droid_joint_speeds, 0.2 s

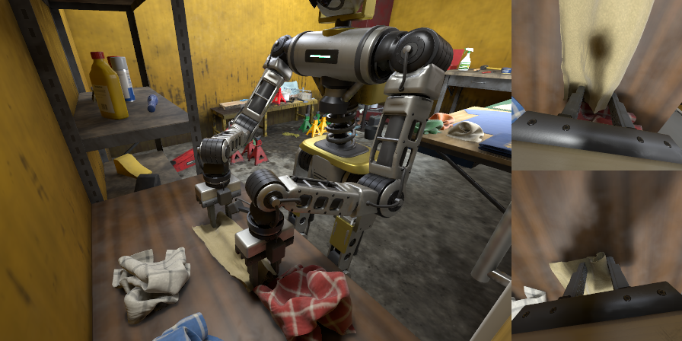R joints 36 1 -49 77 27 -100 -43, 435 -1 833, 2 1 -100, -100 -2 -2, 37. L joints 17 9 -10 95 12 -109 103, 431 214 833, 2 0 -100, -100 -3 -2, 44. Torso joints 484. Base. Camera 628 517 1269, -46 -76 -46, -85 52 -2

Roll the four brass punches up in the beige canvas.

[0.00, 0.00, 0.00, 0.00, 0.00, 0.00, 0.00, 0.66, 0.00, 0.00, 0.00, 0.00, 0.00, 0.00, 0.00, 0.60, 0.000, 0.000, 0.000, 0.00]
